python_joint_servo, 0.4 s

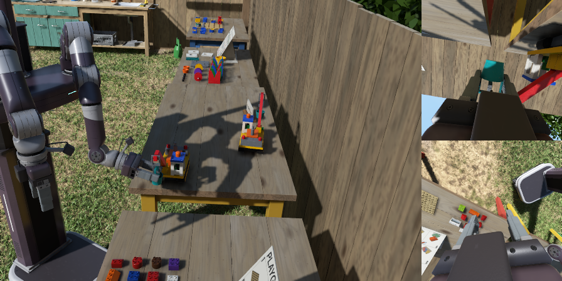R joints 20 45 12 84 1 38 89, 494 -343 1056, 0 1 -100, -95 32 1, 63. L joints -34 64 66 35 65 -66 165, 538 90 925, 86 42 -30, -43 90 2, 47. Torso joints 882. Base. Camera 1287 -825 1677, -44 77 -46, 86 52 4
right.servo_j([0.344, 0.793, 0.212, 1.475, 0.011, 0.666, 1.549])
right.gripper.move(0.063)
left.servo_j([-0.592, 1.122, 1.153, 0.609, 1.136, -1.150, 2.873])
left.gripper.move(0.047)
torso.move(0.882)
base.move(0.000, 0.000, 0.000)

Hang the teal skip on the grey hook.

left.servo_j([-0.595, 1.156, 1.136, 0.592, 1.140, -1.152, 2.872])
left.gripper.move(0.037)
base.move(0.000, 0.000, -0.001)
